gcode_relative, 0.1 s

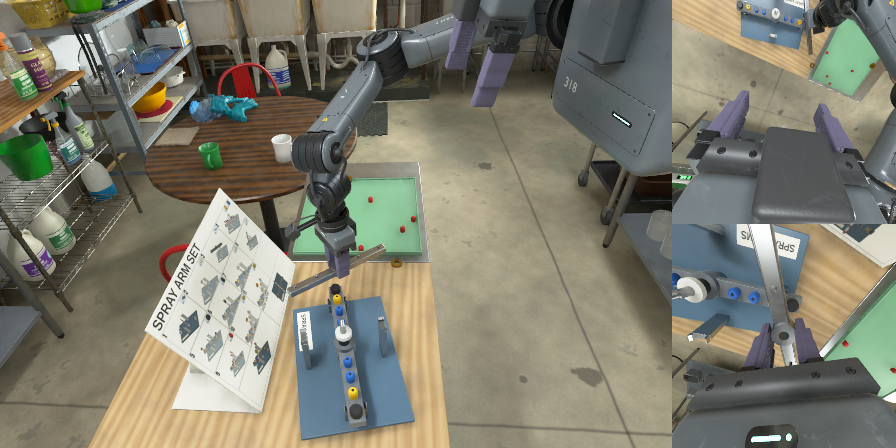R 505 -114 1000, -1 1 -100, 40 -92 -1, 31. L 306 25 1454, 15 -13 -98, 1 -99 13, 94. Base. Camera 538 587 1687, -4 -78 -63, -99 12 -8

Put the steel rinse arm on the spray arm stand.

T1 G91 G1 X2.3 Y23.2 Z6.4 A0.0 B0.1 C-3.3 S0.0
